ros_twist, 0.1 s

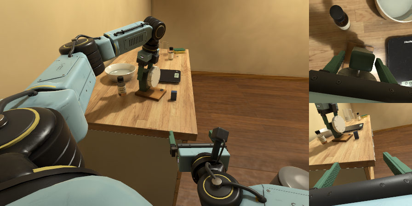R 350 260 61, 57 78 -27, 81 -58 1, 110. L 431 638 101, -10 23 -97, 89 45 1, 76. Camera 73 71 399, 49 66 -57, 81 -59 0

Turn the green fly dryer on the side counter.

right_twist: {linear: {x: 0.000, y: 0.000, z: 0.000}, angular: {x: 0.00, y: 0.00, z: 0.00}}
right_gripper: {position: 0.110}
left_twist: {linear: {x: 0.000, y: 0.000, z: 0.000}, angular: {x: 0.00, y: 0.00, z: 0.00}}
left_gripper: {position: 0.036}
